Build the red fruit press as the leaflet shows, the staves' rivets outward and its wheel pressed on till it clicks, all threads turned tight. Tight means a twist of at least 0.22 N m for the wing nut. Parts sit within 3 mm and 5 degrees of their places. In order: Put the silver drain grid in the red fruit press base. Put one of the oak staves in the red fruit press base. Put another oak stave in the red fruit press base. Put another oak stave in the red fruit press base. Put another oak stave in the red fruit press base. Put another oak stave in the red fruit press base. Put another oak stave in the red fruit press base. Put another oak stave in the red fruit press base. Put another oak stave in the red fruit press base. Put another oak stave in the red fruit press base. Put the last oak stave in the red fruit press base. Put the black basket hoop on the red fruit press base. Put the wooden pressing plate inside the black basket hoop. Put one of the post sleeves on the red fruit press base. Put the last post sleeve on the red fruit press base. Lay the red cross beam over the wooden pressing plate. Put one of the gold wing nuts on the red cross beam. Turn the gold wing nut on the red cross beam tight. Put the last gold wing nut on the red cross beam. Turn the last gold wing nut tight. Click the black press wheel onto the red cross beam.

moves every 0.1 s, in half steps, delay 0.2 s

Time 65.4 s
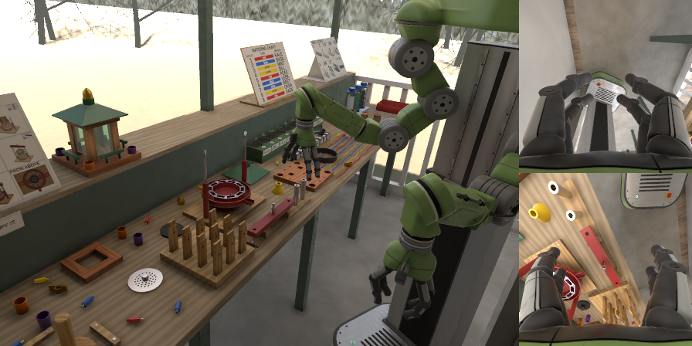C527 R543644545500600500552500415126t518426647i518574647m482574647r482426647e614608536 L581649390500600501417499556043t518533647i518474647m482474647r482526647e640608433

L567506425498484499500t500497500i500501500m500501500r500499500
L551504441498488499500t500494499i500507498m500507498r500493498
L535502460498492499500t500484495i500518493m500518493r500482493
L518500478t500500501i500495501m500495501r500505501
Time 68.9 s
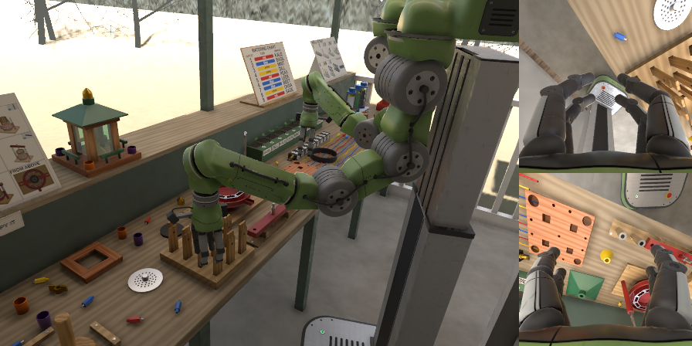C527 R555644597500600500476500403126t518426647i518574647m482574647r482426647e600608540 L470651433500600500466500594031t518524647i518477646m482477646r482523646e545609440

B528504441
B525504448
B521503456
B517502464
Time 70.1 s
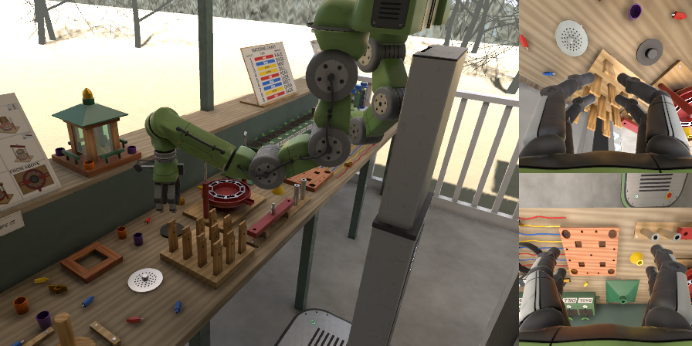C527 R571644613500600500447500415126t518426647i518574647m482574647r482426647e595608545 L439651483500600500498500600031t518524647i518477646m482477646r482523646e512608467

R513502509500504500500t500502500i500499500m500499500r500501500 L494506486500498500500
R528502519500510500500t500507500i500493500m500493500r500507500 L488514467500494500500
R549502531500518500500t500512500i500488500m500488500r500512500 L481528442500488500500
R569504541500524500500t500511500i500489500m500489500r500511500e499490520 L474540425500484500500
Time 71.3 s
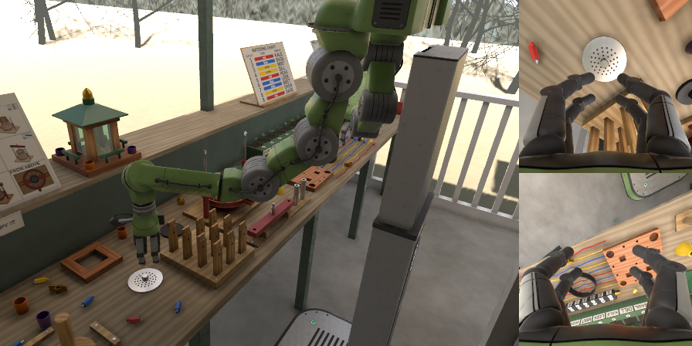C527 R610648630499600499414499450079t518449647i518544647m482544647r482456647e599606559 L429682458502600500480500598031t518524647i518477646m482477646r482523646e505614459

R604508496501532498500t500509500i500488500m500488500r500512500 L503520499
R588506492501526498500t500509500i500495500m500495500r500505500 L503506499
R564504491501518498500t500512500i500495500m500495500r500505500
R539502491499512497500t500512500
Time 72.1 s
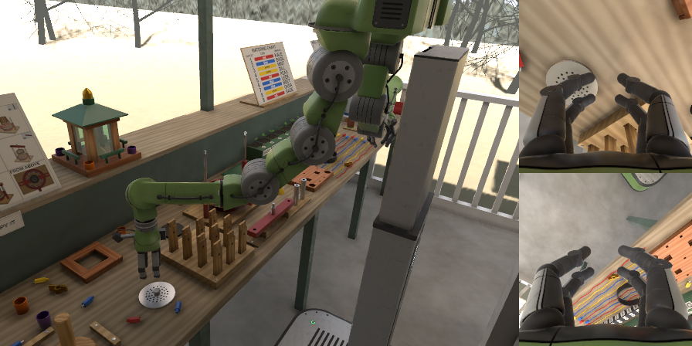C527 R640651630500600499402499479035t518473647i518524646m482524646r482476646e606607564 L429690458500600500479500598031t518524647i518477646m482477646r482523646e505616459

Rt500502500 L503496499
L503482499
R503500499 L501466498
L506444494
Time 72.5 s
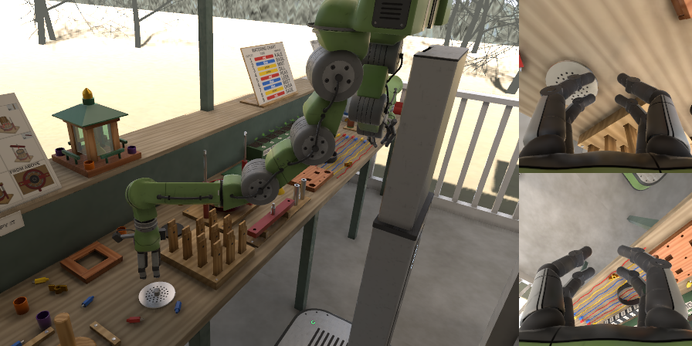C527 R640651630500600500402500479036t518474647i518526647m482526647r482474647e606607563 L429690458500600500480500598031t518524647i518477646m482477646r482523646e505616459

L513430484
L528436465
L542454450
L548482444
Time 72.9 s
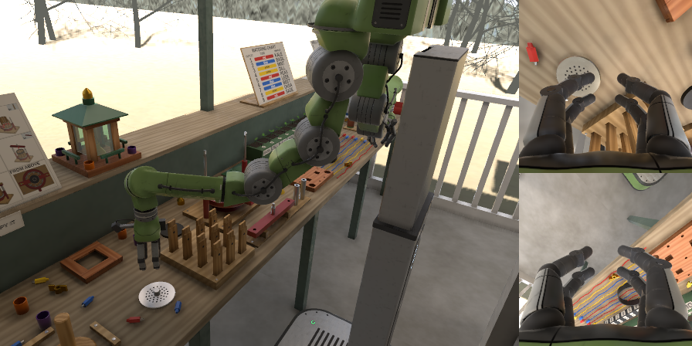C527 R640651630500600500402500479036t518474647i518526647m482526647r482474647e606607564 L430679457499600500480500598031t518524647i518477646m482477646r482523646e507615459

L543508448
L530534464
L516552479499502497500
L507556490
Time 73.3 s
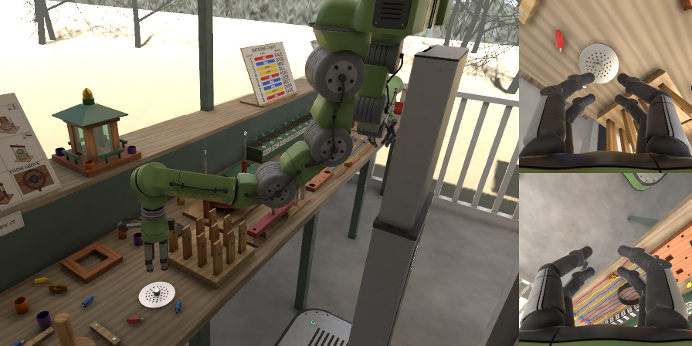C527 R640651630500600500402500479036t518474647i518526647m482526647r482474647e606607564 L439675445499600500479500598031t518524647i518477646m482477646r482523646e516617456

L502550496
L501542498
L503534499
L503518499
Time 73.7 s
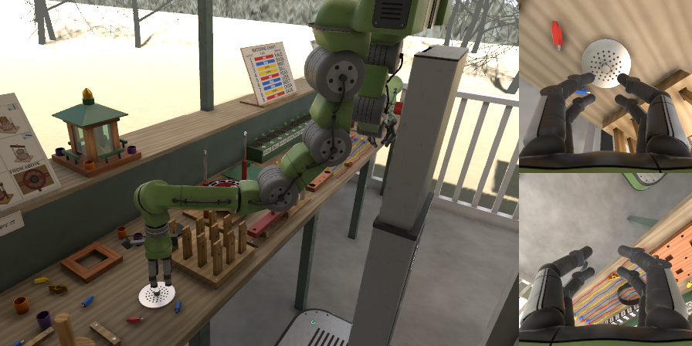C527 R640651630500600500402500479036t518474647i518526647m482526647r482474647e606607564 L440685444501600500480500598031t518524647i518477646m482477646r482523646e516618456

hold
hold
hold
L500510500502498501500
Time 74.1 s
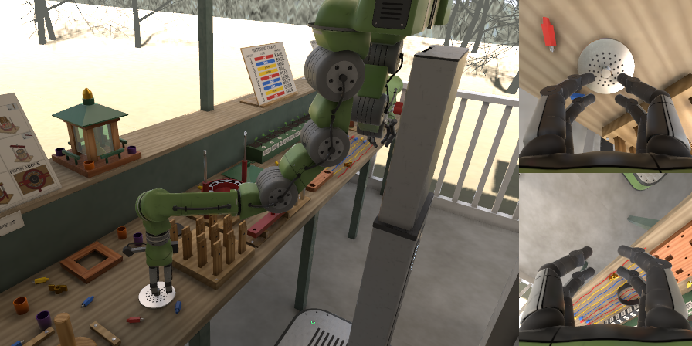C527 R640651630500600500402500479036t518474647i518526647m482526647r482474647e606607564 L441690444501600500480500598031t518524647i518477646m482477646r482523646e516619456

L500522500
L501526498
L501520498499500502500t500497500i500502501m500502501r500498501
L501512498t500495500i500504501m500504501r500496501
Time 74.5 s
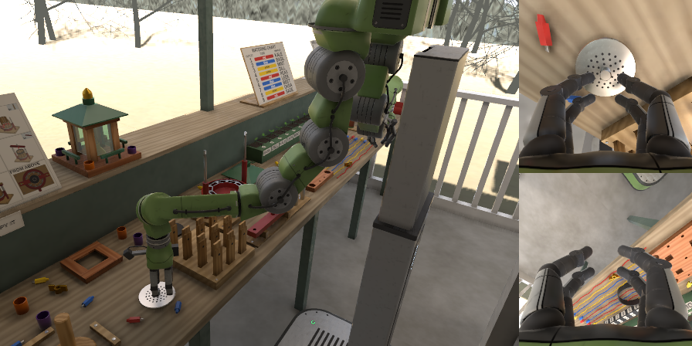C527 R640651630500600500402500479036t518474647i518526647m482526647r482474647e606607564 L440693444500600500480500598031t518524647i518477646m482477646r482523646e516619455

Lt500495500i500505500m500505500r500495500
Lt500495500i500506500m500506500r500494500
Lt500495500i500506500m500506500r500494500
Lt500495500i500506500m500506500r500495500
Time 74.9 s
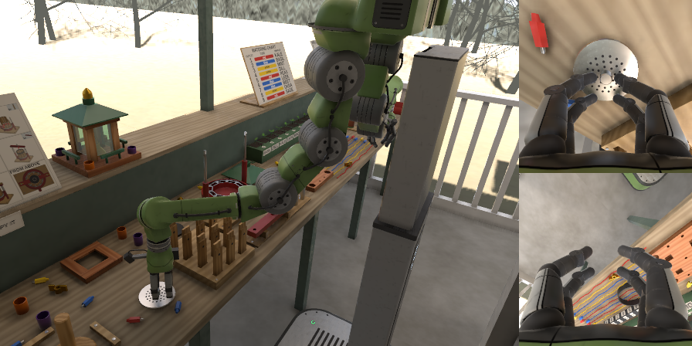C527 R640651630500600500402500479036t518474647i518526647m482526647r482474647e606607564 L440695444500600500479500598021t518518647i518481647m482481647r482519647e516620455

Lt500497500i500506500m500506500r500494500
Lt500500499i500501500m500506500r500494500
Lt500500499i500501499m500506499r500494499
Lm500506500r500494500
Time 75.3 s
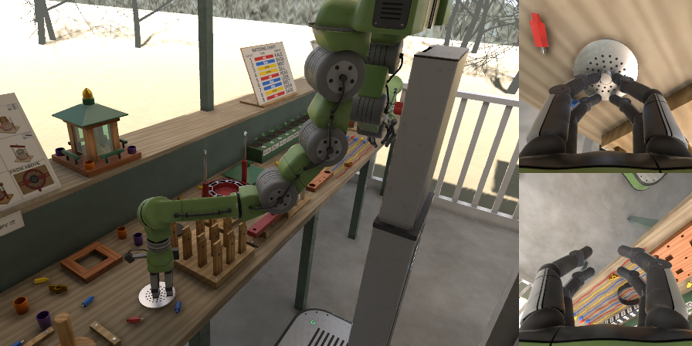C527 R640651630500600500402500479036t518474647i518526647m482526647r482474647e606607564 L440695444500600500480500598015t518516647i518485648m482487647r482513647e516620455

Lm500506500r500495500
Li500503499m500501499r500499499
Lt500494498i500509497m500506496r500494496
Lt500490496i500515494m500512493r500488493
L500496500t500488495i500518492m500515492r500485492
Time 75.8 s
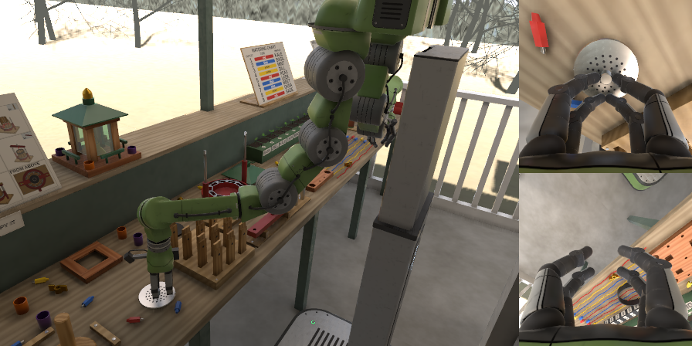C527 R640651630500600500402500479036t518474647i518526647m482526647r482474647e606607564 L440695444500600500479500598014t518516646i518486647m482494646r482506646e516620455

L500482500m500514493r500486493
L500460500i500517493
L503432504
L503410511500502500500
L505392525500508500500
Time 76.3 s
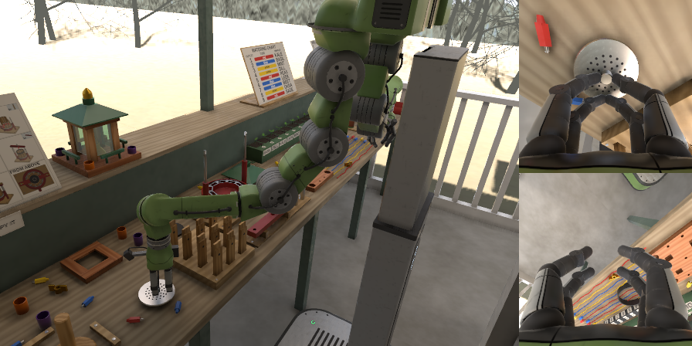C527 R640651630500600500402500479036t518474647i518526647m482526647r482474647e606607564 L440692444500600500479500598013t518515646i518487646m482495645r482506645e516619456

L506380544501512498500
L507384567501516498500
L510396584501520498500
L513410600501524498500
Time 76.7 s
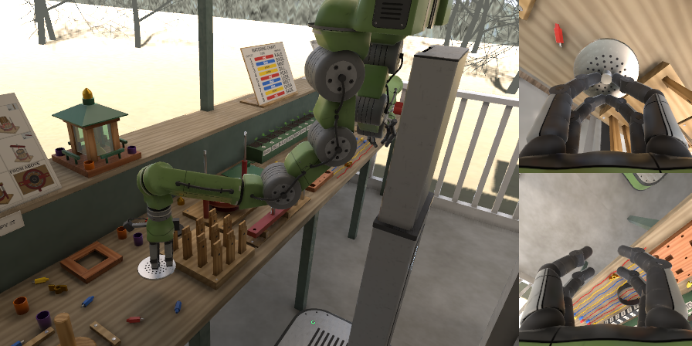C527 R640651630500600500402500479036t518474647i518526647m482526647r482474647e606607564 L441671449499600500484500599012t518515646i518487646m482495645r482506645e518616457

L515418608501526498500
L515422612501528498500
L515424612501528498500
L515424612501528498500
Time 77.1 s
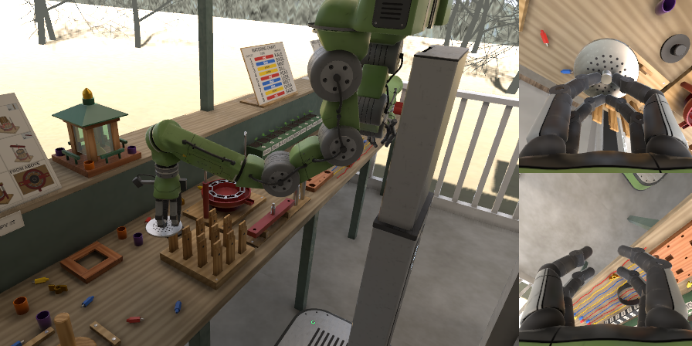C527 R640651630500600500402500479036t518474647i518526647m482526647r482474647e606607564 L444649471499600500503500600012t518515646i518487646m482495645r482506645e518607464

L515422612501528498500
L515422612501528498500
L516422610503528499500
L518424611503528499500
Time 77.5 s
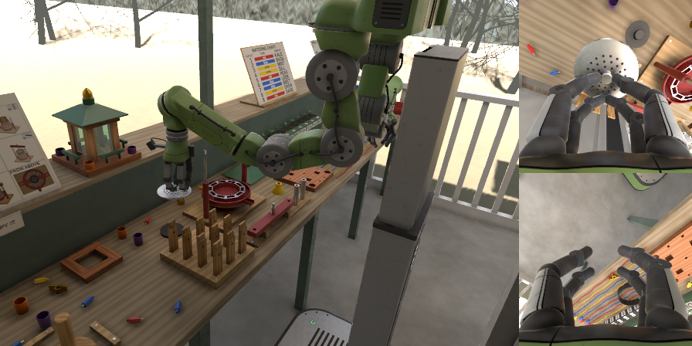C527 R640651630500600500402500479036t518474647i518526647m482526647r482474647e606607564 L447636492499600499520501598012t518515646i518487646m482495645r482506645e516599469

L521428611503528499500
L529438612503528499500
L541452615502530501500
Re500502500 L558472612502532501500e511460547
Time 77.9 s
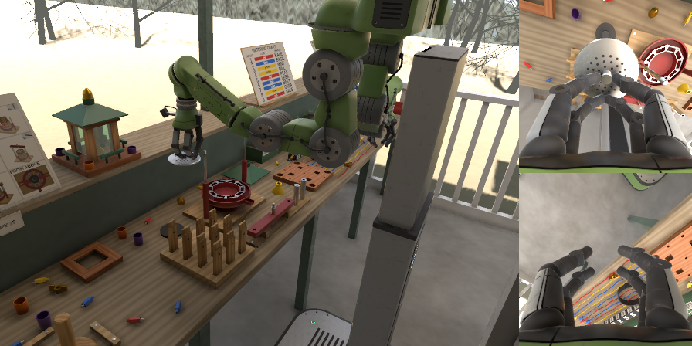C527 R640651630500600500402500479036t518474647i518526647m482526647r482474647e606607563 L450620516500600500540500592012t518515646i518487646m482495645r482506645e512586479

L572494608502532501500
L580518601503530499500
L581540590503528499500e525526538
Re500492500 L571566576503524499500e526532527
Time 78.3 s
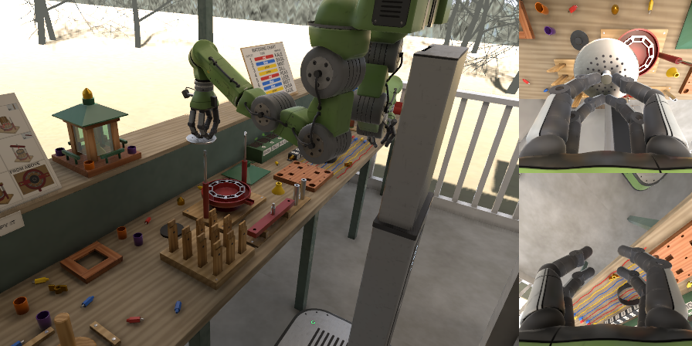C527 R640651630500600500402500479036t518474647i518526647m482526647r482474647e606607564 L461614540500600499559501581012t518515646i518487646m482495645r482506645e513577489

L555588559502518501500e524544519
L536598535503512499500
L518596517503506499500
L507580504
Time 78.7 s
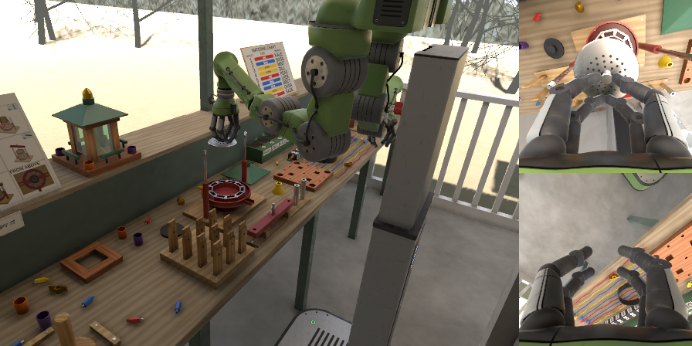C527 R640651630500600500402500479036t518474647i518526647m482526647r482474647e606606563 L476627557500600499572501569012t518515646i518487646m482495645r482506645e518583496

L504568497
L500562496
L500560496
L500558496
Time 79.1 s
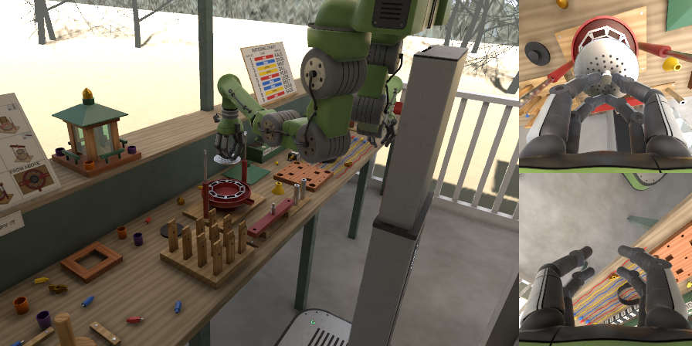C527 R640651630500600500402500479036t518474647i518526647m482526647r482474647e606607563 L479644560501600499574500567012t518515646i518487646m482495645r482506645e520593496

L500558496
L500556496
L500554496
L500548496
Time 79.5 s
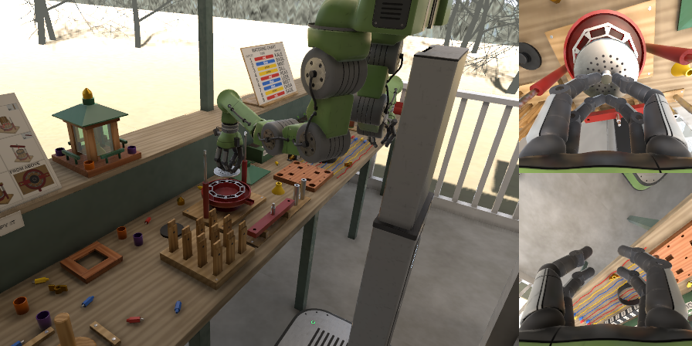C527 R640651630500600500402500479036t518474647i518526647m482526647r482474647e606607563 L479657560501600499574500567012t518515646i518487646m482495645r482506645e520599496

L501536498
L501518498
hold
hold
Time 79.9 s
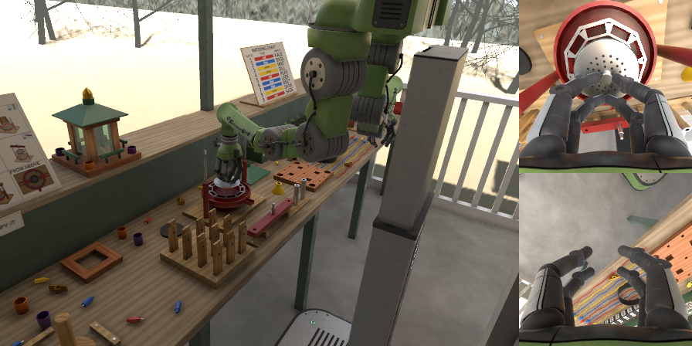C527 R640651630500600500402500479036t518474647i518526647m482526647r482474647e606607563 L478668560500600500574500567012t518515646i518487646m482495645r482506645e520603495

hold
hold
hold
hold
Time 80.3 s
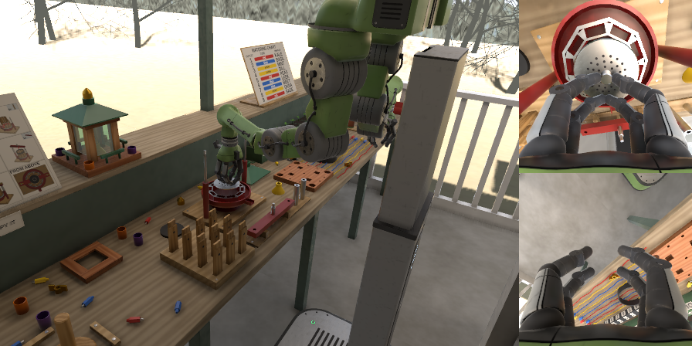C527 R640651630500600500402500479036t518474647i518526647m482526647r482474647e606607563 L478668560500600500574500567012t518515646i518487646m482495645r482506645e520603495

L500498496
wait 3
L499508497503500504500
L500520496504500505500
L500526496504500505500
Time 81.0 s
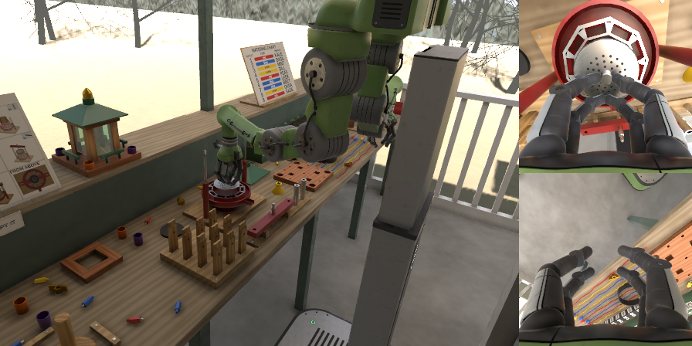C527 R640651630500600500402500479036t518474647i518526647m482526647r482474647e606607563 L478668560500600500574500567012t518515646i518487646m482495645r482506645e521603495

L500524496504500505500
L502520496
L502514496
L501510498
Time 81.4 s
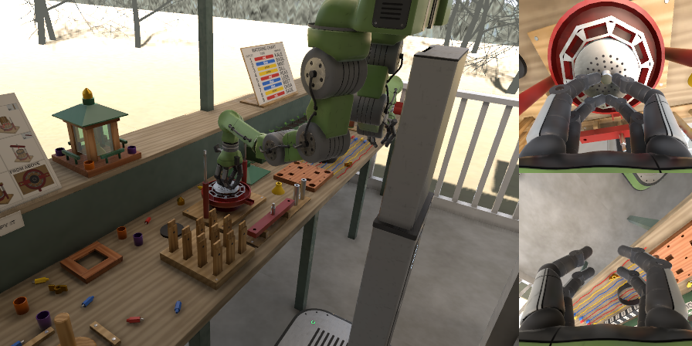C527 R640651630500600500402500479036t518474647i518526647m482526647r482474647e606607563 L478673559497600502574500567012t518515646i518487646m482495645r482506645e522606493

L501510498502500501500
hold
hold
L500498496
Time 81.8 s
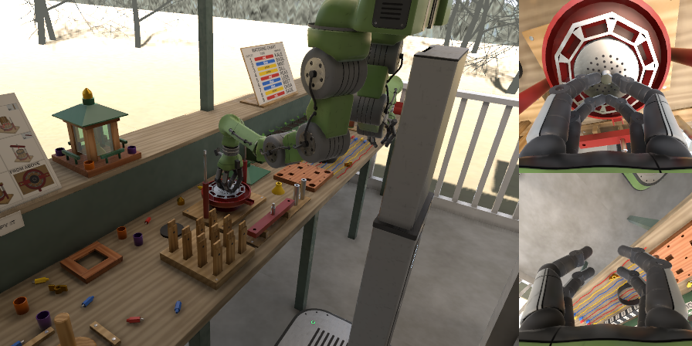C527 R640651630500600500402500479036t518474647i518526647m482526647r482474647e606607563 L478677560497600503574500567012t518515646i518487646m482495645r482506645e522607493

hold
hold
L501498498
L501502498
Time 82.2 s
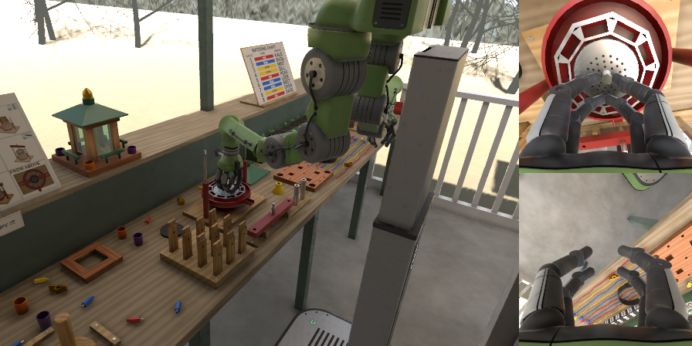C527 R640651630500600500402500479036t518474647i518526647m482526647r482474647e606607563 L478677559496600503574500567012t518515646i518487646m482495645r482506645e522607493

L501508498
L501512498
L501512498
L501508498498500499500t500494498i500508497m500507497r500493497
L501504498t500501500i500501500m500501500r500499500
